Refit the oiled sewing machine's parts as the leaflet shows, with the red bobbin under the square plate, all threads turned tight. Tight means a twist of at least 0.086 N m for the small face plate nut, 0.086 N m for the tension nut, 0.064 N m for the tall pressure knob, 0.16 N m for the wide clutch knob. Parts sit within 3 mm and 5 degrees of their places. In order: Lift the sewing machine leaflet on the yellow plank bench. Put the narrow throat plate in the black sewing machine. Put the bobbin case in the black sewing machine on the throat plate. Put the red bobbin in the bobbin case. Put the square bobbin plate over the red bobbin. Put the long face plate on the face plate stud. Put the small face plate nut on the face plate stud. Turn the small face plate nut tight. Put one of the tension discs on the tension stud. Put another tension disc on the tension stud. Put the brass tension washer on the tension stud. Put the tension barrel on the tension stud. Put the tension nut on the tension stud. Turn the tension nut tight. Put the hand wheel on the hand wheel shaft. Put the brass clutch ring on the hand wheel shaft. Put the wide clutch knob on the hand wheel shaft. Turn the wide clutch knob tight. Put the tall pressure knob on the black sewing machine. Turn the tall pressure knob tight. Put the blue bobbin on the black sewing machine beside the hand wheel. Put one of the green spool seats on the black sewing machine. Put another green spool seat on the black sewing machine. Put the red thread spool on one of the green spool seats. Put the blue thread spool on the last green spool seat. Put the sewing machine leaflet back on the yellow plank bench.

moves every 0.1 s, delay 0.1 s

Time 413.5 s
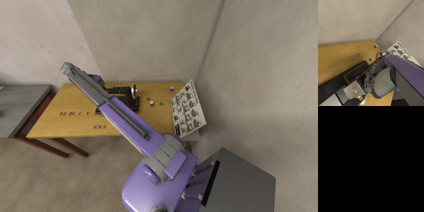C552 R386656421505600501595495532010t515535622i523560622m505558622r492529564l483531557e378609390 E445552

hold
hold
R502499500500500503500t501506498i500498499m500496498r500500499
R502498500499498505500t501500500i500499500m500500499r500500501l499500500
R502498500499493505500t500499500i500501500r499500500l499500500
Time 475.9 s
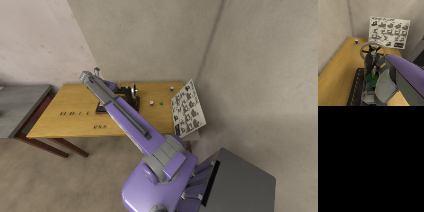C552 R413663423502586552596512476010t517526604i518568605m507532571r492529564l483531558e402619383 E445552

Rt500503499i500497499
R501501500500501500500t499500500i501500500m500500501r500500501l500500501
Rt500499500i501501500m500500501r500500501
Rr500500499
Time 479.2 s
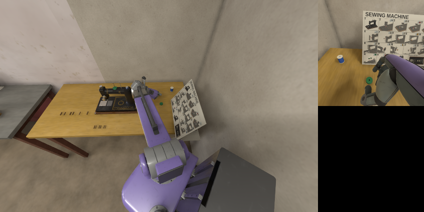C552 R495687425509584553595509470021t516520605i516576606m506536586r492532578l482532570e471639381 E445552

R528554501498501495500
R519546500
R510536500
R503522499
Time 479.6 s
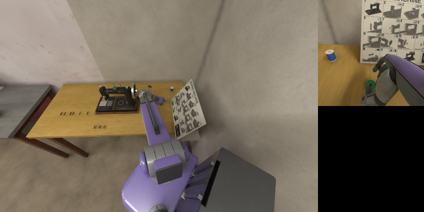C552 R507708425515585551595502469021t516520605i516576606m506536586r492532578l482532570e478658383 E445552

R500509499
hold
hold
hold
hold
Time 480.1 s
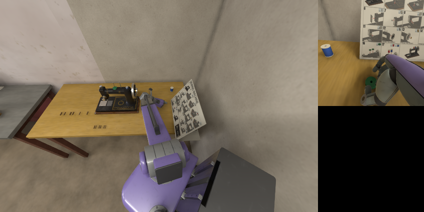C552 R507714425515585551595502468021t516520605i516576606m506536586r492532578l482532570e478663383 E445552

hold
R499500500
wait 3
R501505500500500499500
R501511500
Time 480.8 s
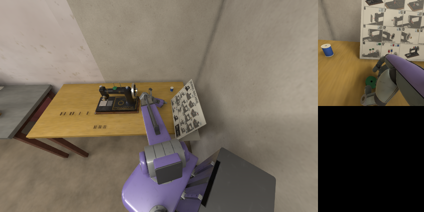C552 R507714425515585551595502468021t516520605i516576606m506536586r492532578l482532570e478663383 E445552

R501513500
R501511499
R501507499
hold
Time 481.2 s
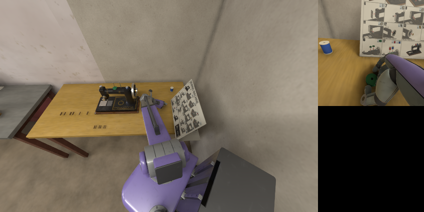C552 R508719425516585551595501468021t516520605i516576606m506536586r492532578l482532570e478668384 E445552

hold
Rt500502499i500499500
Rt500504498i500495500
Rt500504499i500492501
R499501501t501505500i500496501
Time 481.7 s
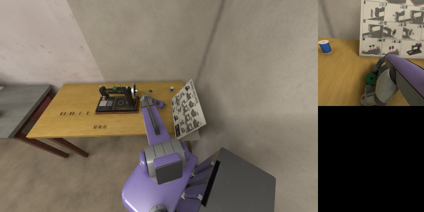C552 R508719425516585551595501469019t517522604i517575605m506536586r492532578l482532570e478668384 E445552

Rt501504500i500496500
Rt500499500i500499500
Rt500501499i501495499m500500499r500499498l501500499
Rt500506498i501492497m501498496r500499496l501499497
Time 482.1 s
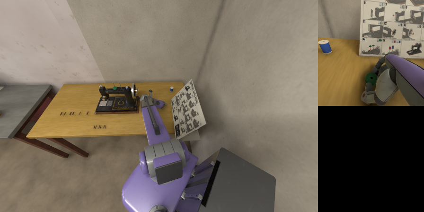C552 R508719425516585551595501468013t517525604i517571605m506536586r492532578l482532570e478668384 E445552

R499499500t500509497i501490496l502499496
R500496500m500498496r500499496l502499496
R500493500i501492498m500498496r500499496l502500496
R500491500t501506497i501496499m500499496r500499496l501499496
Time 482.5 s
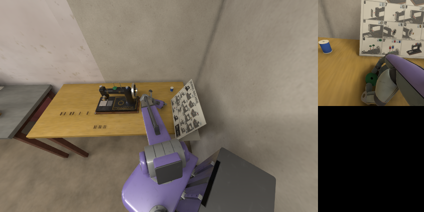C552 R508719425516585551595501468011t517525604i518568604m507534582r492530575l483531566e478668384 E445552

R500489500t500505498i500497500m500499496r500499496l501499496
R500488500t500504498m500499496r500499496l500500497
R500488499m500499496r500499496
R500491499i501495498m500499496r500499496l500501498
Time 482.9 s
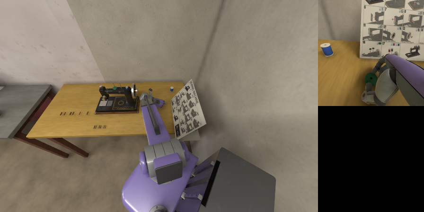C552 R508715425516585551595501468010t517526604i517569605m507532577r492529570l484530561e478664384 E445552

R500495500
R500498500m500501498r500500497
hold
hold
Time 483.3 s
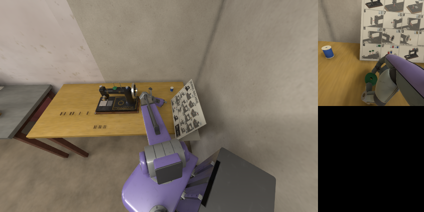C552 R507712425516585551595501468010t517526604i517569605m507532573r492528567l483531558e478662383 E445552

R499488500500498500500
R496475501498495501500m500500499r500501498
R487461502494485502500
R477454504491474503500
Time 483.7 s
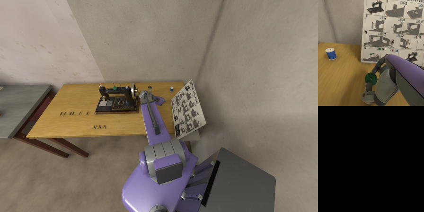C553 R506706426513586550596501473010t517526604i517569605m507533572r492529566l483531558e478658382 E445552

R470452505489465503500t500505498i501494498r499500497l501500500
R467454505489461503500t500506497i501493497m500500499l501500499
R466455504490459504500t500507497i501492497
R467456504492460504500t500508497i502491497
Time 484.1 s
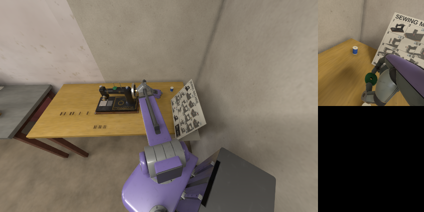C552 R494688427489593536598505519010t517526604i517569605m507533571r492529565l483531557e479640377 E445552

R467456504493459505500t500509496i502490496m500500499
R466457504495459505500
R465458504496458506500
R465459502498459506500
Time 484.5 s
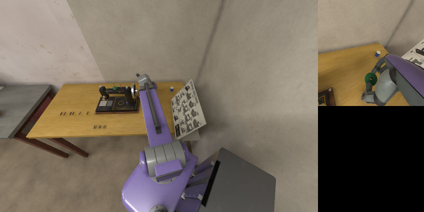C552 R479671428469594515574514566010t517526605i518568605m507533570r492529564l483531557e482623375 E445552

R464459501499459506500
R462461499501459506500
R459462498501458506500
R457466497502459506500
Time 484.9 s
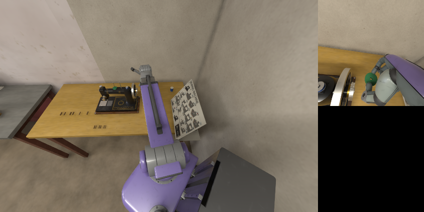C552 R464656427461592493526518595010t517526605i518568605m507533570r492529564l483531557e485610378 E445552

R453469496501459506500
R450473494501458506500
R447476493500458506500
R446479493500458507500
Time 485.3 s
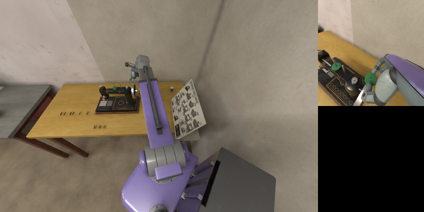C552 R446644425465590474471516594010t517526605i518568605m507533570r492529564l483531557e482601387 E445552

R448484493501461507500
R454491493501465507500
R468505494500476505500
R483515497500487503500
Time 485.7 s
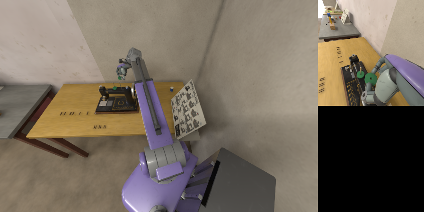C553 R427639422475588460428511568010t517526605i518568605m507533570r492529564l483531557e471597400 E445552

R494515499500495502500
Rt500507497i501494498
Rt499504497i500497499
Rl500500501
